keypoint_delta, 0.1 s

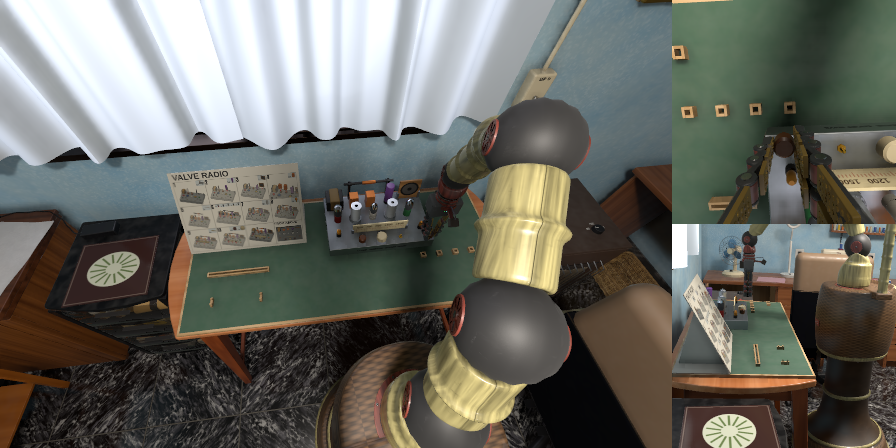R 323 838 557, 1 100 0, -99 1 -12, 24. Base. Camera 959, 0 82 58, 100 0 0

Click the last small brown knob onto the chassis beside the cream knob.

R450490509491501498506501500 B500500500
